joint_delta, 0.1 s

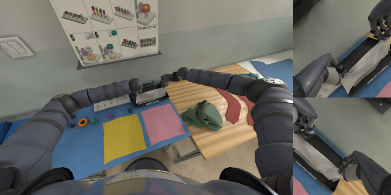R joints 81 36 -102 81 71 -34 27, 650 -128 124, 1 6 -100, 87 49 4, 0, tips 16 46 122, 20 58 126, 4 54 126, -12 49 121, -28 50 109. L joints 64 24 -81 95 27 -81 83, 591 51 123, 5 -4 -100, -99 -16 -4, 0, tips 12 -44 121, 22 -51 126, 3 -56 126, -13 -47 122, -28 -49 109. Torso joints 756. Base. Head 0 52. Camera 125 0 660, 62 0 -79, 0 -100 0

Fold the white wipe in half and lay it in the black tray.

R490487501476506508487501t502522488i500481493m500491496r500500500l500500500 L490498500481498520496500t506479490i498518492m502510494r500500500l500500500 B500500500 E500500
